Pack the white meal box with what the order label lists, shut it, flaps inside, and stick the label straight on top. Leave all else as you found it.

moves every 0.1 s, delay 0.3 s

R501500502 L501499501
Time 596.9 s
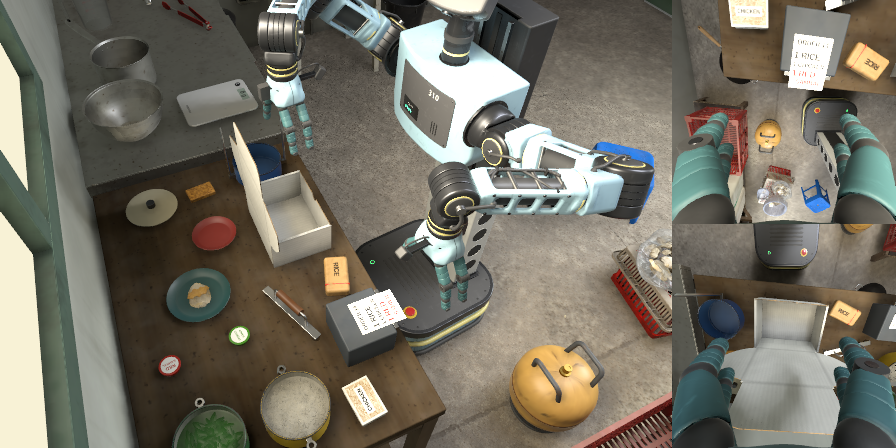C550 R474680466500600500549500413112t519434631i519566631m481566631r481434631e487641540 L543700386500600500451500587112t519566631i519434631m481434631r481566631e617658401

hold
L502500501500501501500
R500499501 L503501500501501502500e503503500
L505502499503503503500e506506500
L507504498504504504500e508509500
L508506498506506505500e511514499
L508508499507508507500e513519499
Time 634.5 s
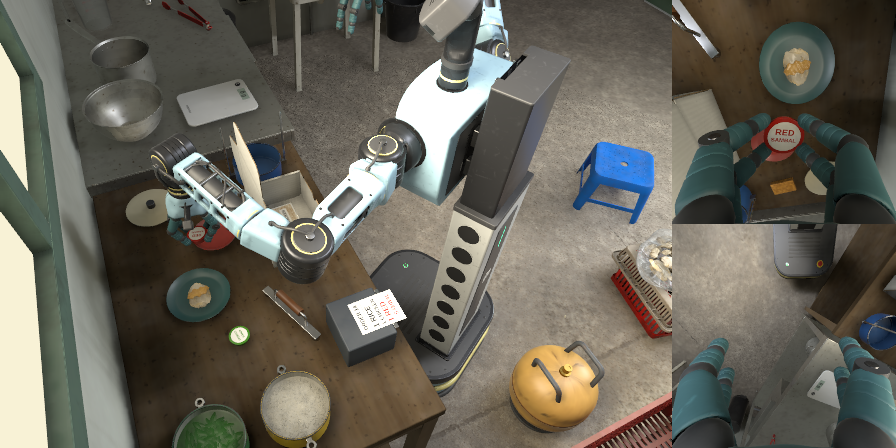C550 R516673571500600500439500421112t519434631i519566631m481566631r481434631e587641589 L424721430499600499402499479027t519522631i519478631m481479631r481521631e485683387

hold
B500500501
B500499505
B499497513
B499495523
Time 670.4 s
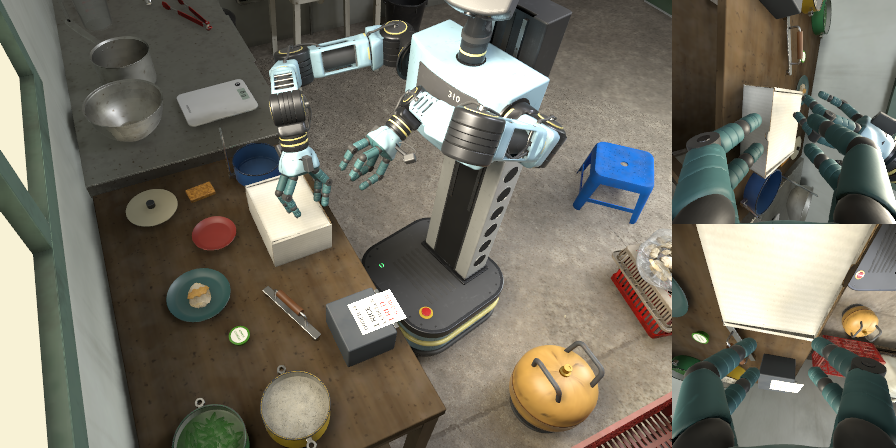C550 R485718444516591462581509557057t519464631i519537631m481536631r481464631e474690539 L512715464433553448458415468047t519531631i519469631m481469631r481531631e563651427

B493492529
B497497513
hold
hold
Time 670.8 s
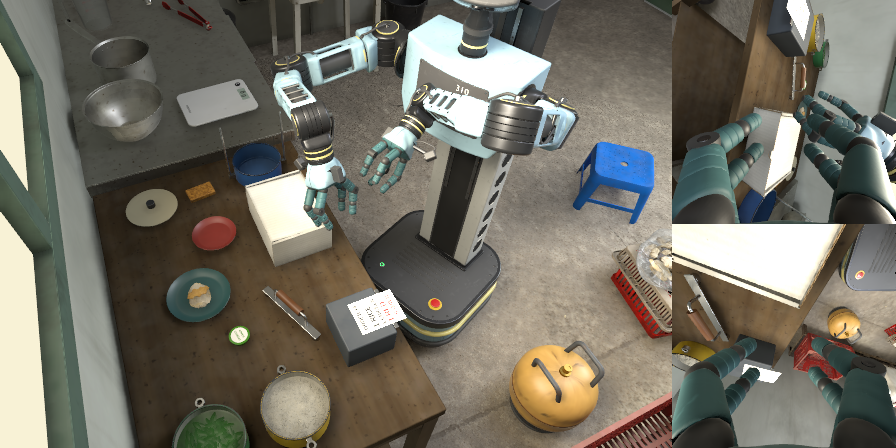C550 R500718437522591465571510570057t519464631i519537631m481536631r481464631e473690528 L523714461442553438464415461047t519531631i519469631m481469631r481531631e579651432

hold
hold
hold
R489499504501502502500 L498500488500502500500t500498500i500503500m500503500r500497500
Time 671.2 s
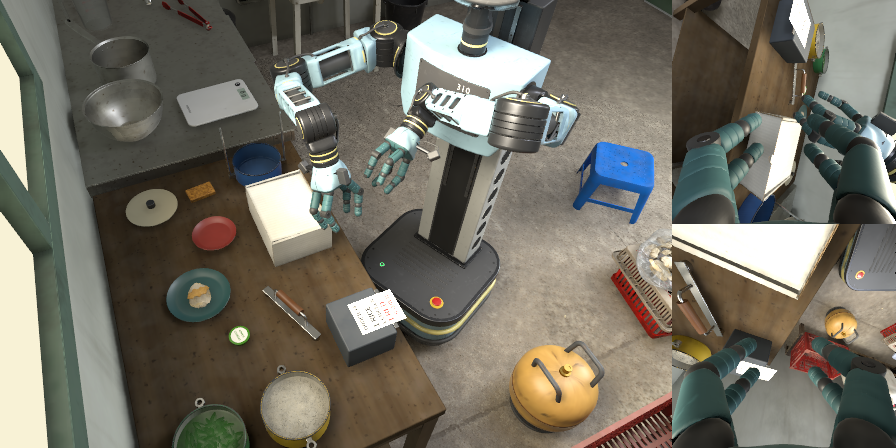C550 R502718436523591466569509572057t519464631i519537631m481536631r481464631e473690526 L524715461444553436465415460047t519531631i519469631m481469631r481531631e582651433

R476500507503505504500 L494501472500504500500t500494499i500510498m500510498r500490498
R460499511505509507500 L489502454500506499500t500498500i500504500m500504500r500496500
R450499514506512510500 L487502443501509499500t500493499i500511498m500510498r500490498
R443499517508515513500 L486502437501511499500t500501501i500496501m500496501r500504501
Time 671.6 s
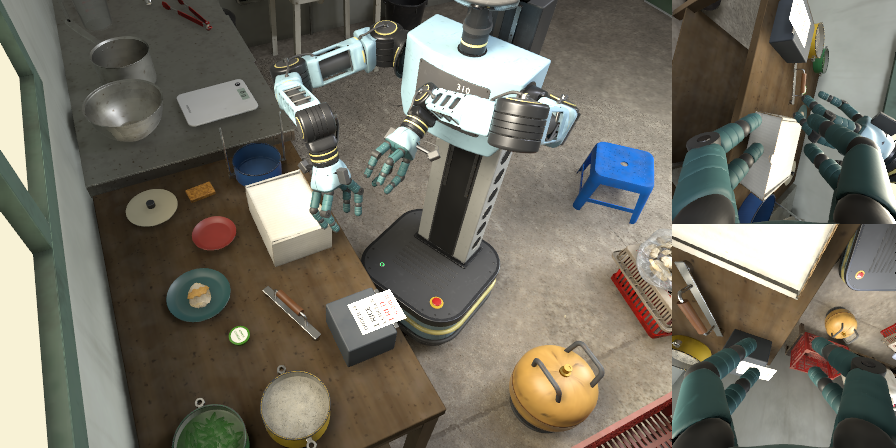C550 R501718436523591466569510571057t519464631i519537631m481536631r481464631e473690526 L524715460444553437465415461046t519531631i519469631m481469631r481530631e582651433

R441499517509517514500 L489502434501512500500t500502501
R441499517510518515500 L496502433500513500500
R441499517509518515500 L505503433500514499500
R441499517509517514500 L517504436501514499500i500499500
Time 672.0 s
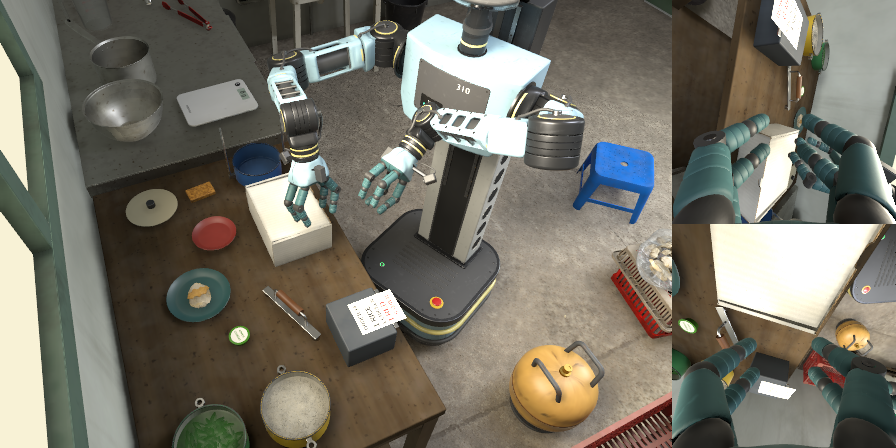C550 R485718441509595470577513563057t519464631i519537631m481536631r481464631e471687530 L519716442439554443460416463032t519525630i519477630m481477630r481523630e598653422

R443499516508515513500 L527506440501514499500e580537492
R451499514507512510500 L537509446501513500500e581549499
R462499511505508508500 L544513450500511500500e576551508
R478499507 L546522458500510500500e565544516
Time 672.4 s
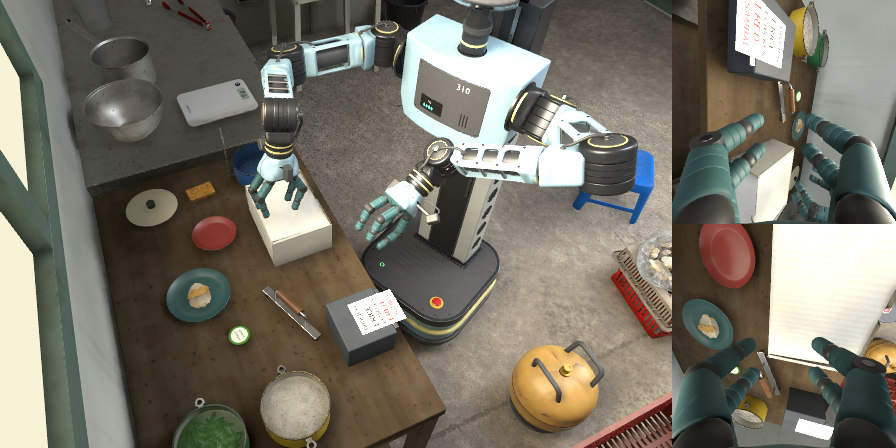C550 R464718447488597481586520547057t519464631i519537631m481536631r481464631e470683532 L519717420431556453453417469042t519529631i519471631m481471631r481528631e622659415

R490500504501502503500 L542530466500508499500e549537517
L529535479500505499500e529526512
L516534489e509516504
R500500501 L505523497
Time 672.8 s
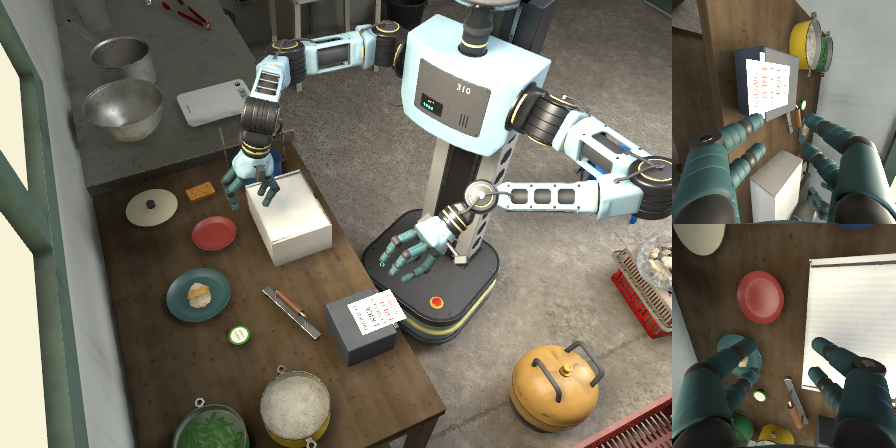C550 R449718451477597489589525539057t519464631i519537631m481536631r481464631e470681531 L532722402426557465449418475042t519529631i519471631m481471631r481529631e648675416

L501511500
hold
R501499502
hold
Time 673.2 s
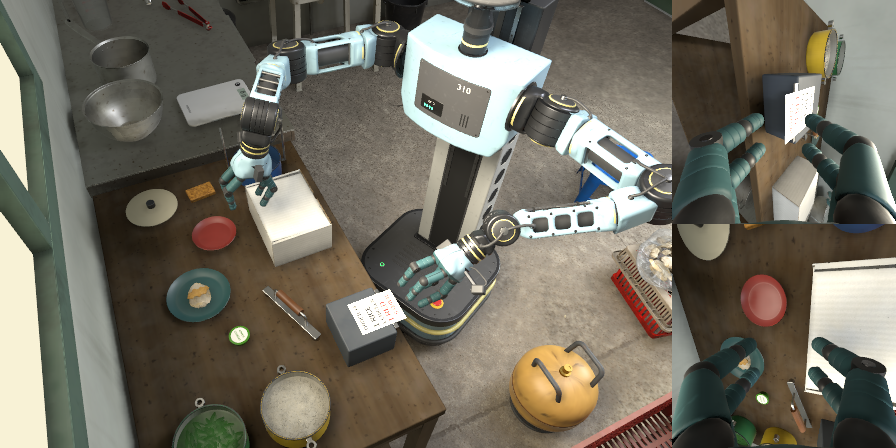C550 R448718451476597490589526538057t519464631i519537631m481536631r481464631e470681531 L540733396424557468447418478042t519529631i519471631m481471631r481529631e655683419

hold
hold
hold
R500500501 L499499501
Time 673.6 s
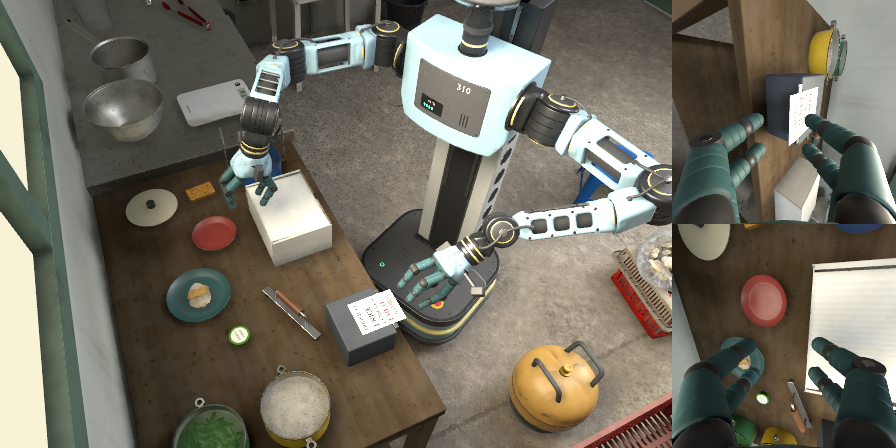C550 R448718451476596490589526538057t519464631i519537631m481536631r481464631e470681531 L540734396425557468447418478042t519529631i519471631m481471631r481529631e655683419

hold
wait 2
R500499502
hold
L497501500t500495500i500505500m500505500r500495500
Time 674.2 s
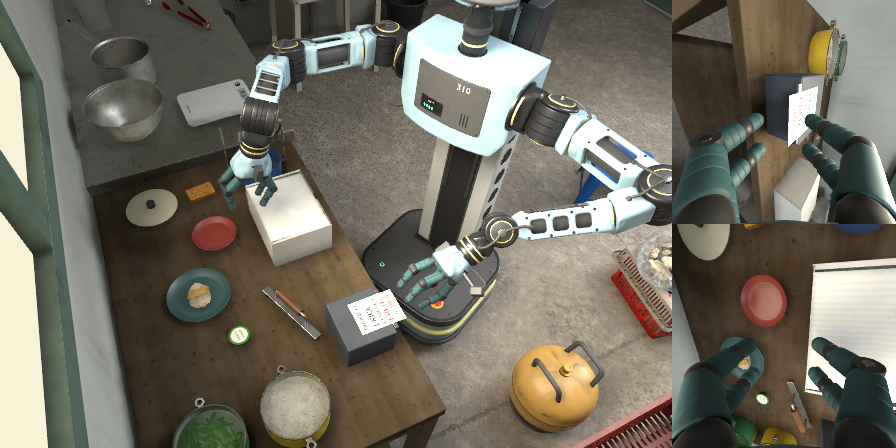C550 R448718451476596490589526538057t519464631i519537631m481536631r481464631e470681531 L539734396425557468447418478042t519529631i519471631m481471631r481529631e655683419

L491504498
L485505495t500495500i500505500m500505500r500495500
L482505493t500495500i500505500m500505500r500495500
L481503493t500495500i500505500m500505500r500495500
L482501493t500495500i500505500m500505500r500495500
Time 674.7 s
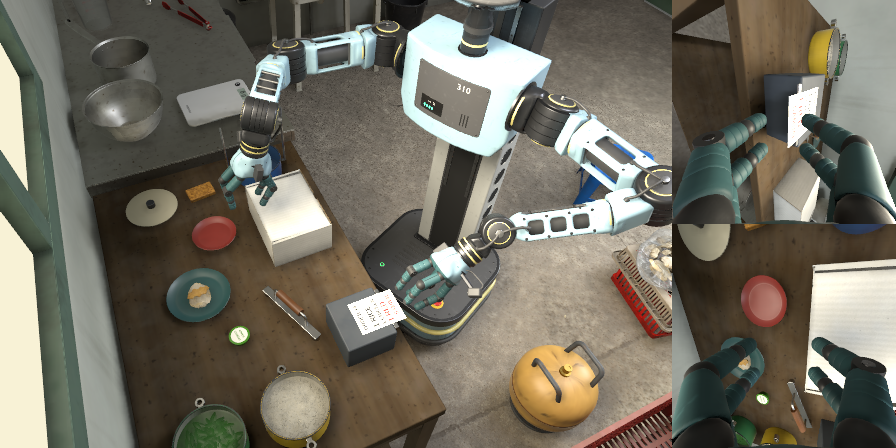C550 R448718451476596490589526538057t519464631i519537631m481536631r481464631e470681531 L538735395425557468447418478034t519525631i519475631m481475631r481525631e654683418

L486499495t500495500i500505500m500505500r500495500
L492499498t500495500i500505500m500505500r500495500
Lt500495500i500505500m500505500r500495500
Lt500495500i500505500m500505500r500495500
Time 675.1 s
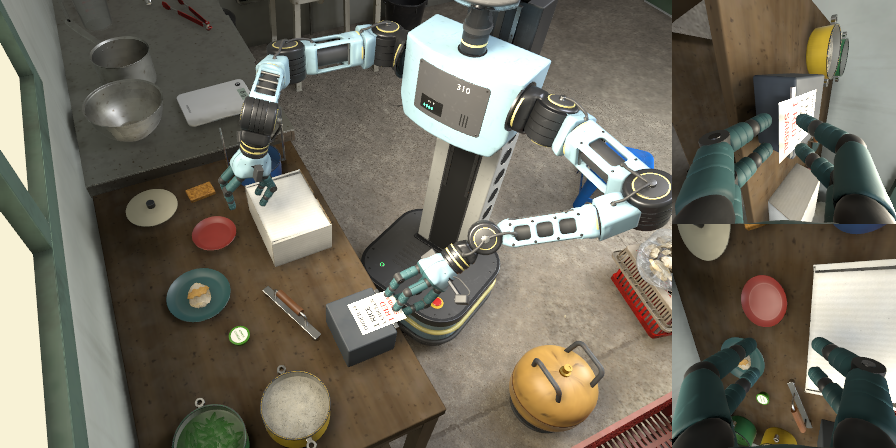C550 R448718451476596490589526538057t519464631i519537631m481536631r481464631e470681531 L531736393425558468447418478023t519519631i519480631m481480631r481520631e647681415

Lt500495500i500505500m500505500r500495500
Lt500495500i500505500m500505500r500495500
Lt500495500i500505500m500505500r500495500
Lt500495500i500505500m500505500r500495500
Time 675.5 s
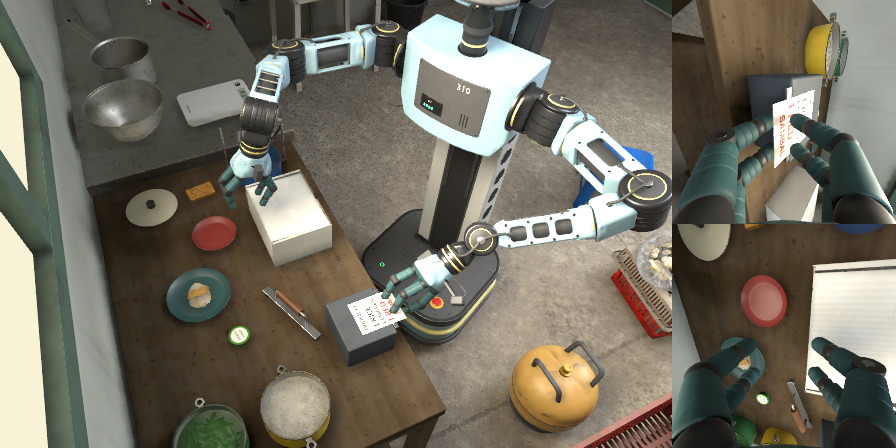C550 R448718451476596490589526538057t519464631i519537631m481536631r481464631e470681532 L530736392425557468447418478011t519513631i519486631m481485631r481514631e644681414

L500499501t500495500i500505500m500505500r500495500
Lt500499500i500505500m500505500r500495500
Lt500497499i500503499m500502499r500498499
Lt500494497i500507496m500507496r500494496
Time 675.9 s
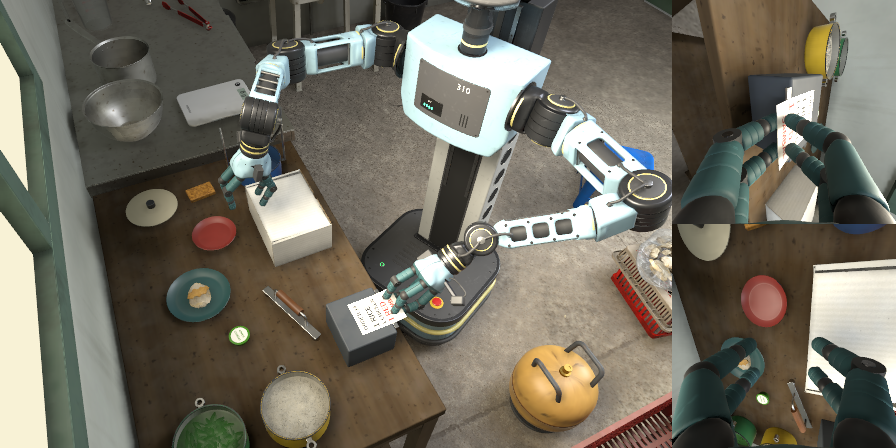C550 R448718451476596490589526538057t519464631i519537631m481536631r481464631e470681532 L530736392425557468447418478001t519508632i519491631m481491631r481509631e644681414

Lt500491495i500511494m500511494r500489494
Lt500491495i500512494m500512494r500488494
hold
hold
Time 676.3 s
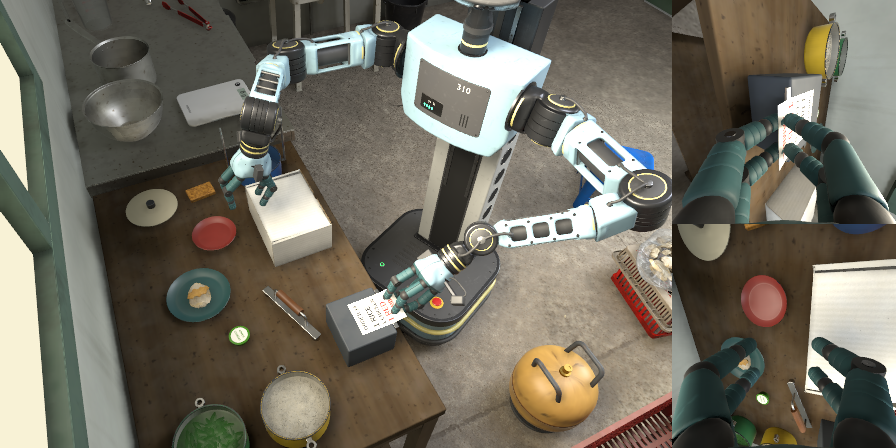C550 R448718451476596490589526538057t519464631i519537631m481536631r481464631e470681531 L530736392425557468447418478000t519507631i519493631m481493631r481507631e644681414

L502494502
L504488502
L506482503
L508477504
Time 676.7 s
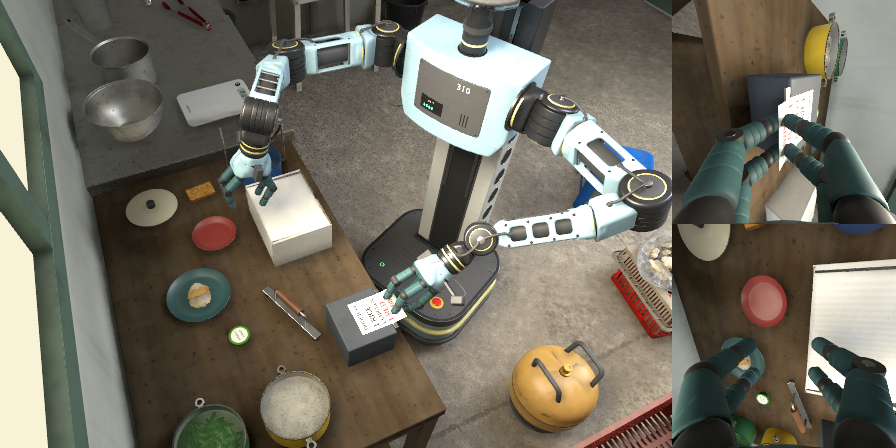C550 R448718451476596490589526538057t519464631i519537631m481536631r481464631e470681532 L530736392425557468447418478000t519506630i519493630m481493630r481506630e644681414

L507467504
L504457505
L496452513
L487455524
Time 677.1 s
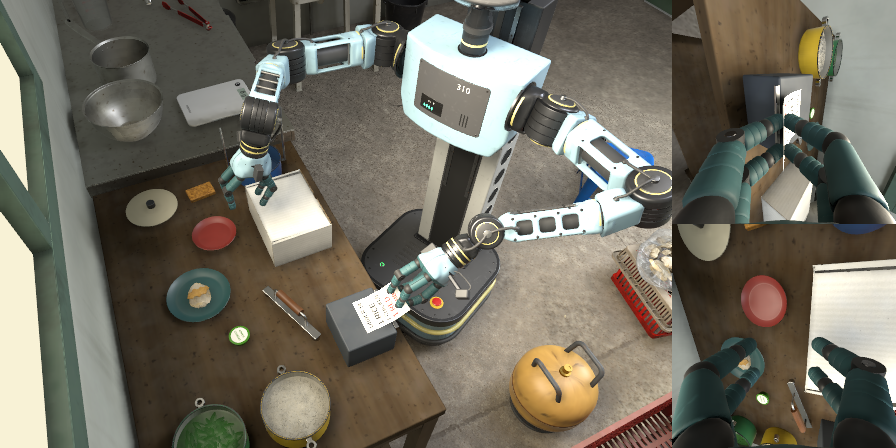C550 R448718451476596490589526538057t519464631i519537631m481536631r481464631e470681532 L532730393425557468447418478000t519506630i519494630m481494630r481506630e647680415

L474469536e474478493
L464484544
L458495548
L457500550
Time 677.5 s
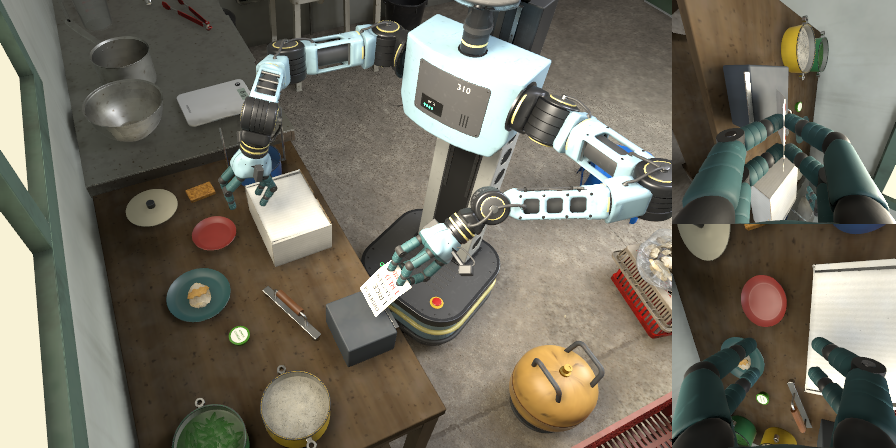C550 R448718451476596490589526538057t519464631i519537631m481536631r481464631e470681531 L530714398425557468447418478000t519506630i519494630m481494630r481506630e648676416

L457501550
L457501550
L457501549500500501500
L457501549
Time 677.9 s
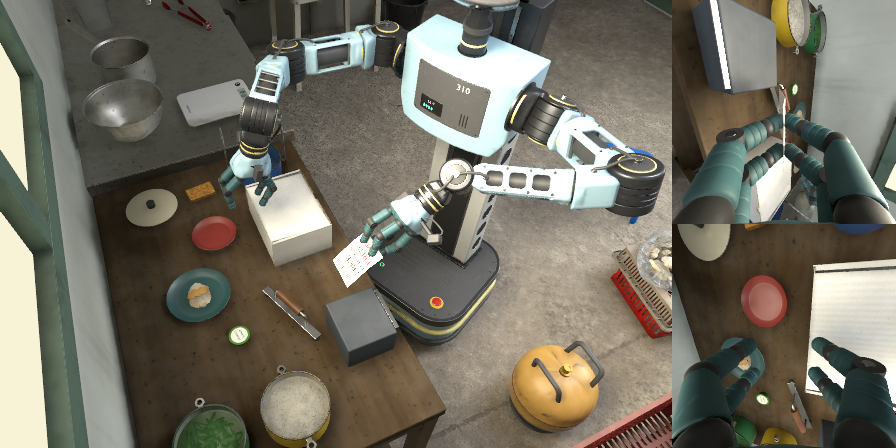C550 R448718451476596490589526538057t519464631i519537631m481536631r481464631e470681531 L515712414425558468447418478000t519506630i519494630m481494630r481506630e633669413

L458502549e438493513
L458501550
L458501549
L458501549
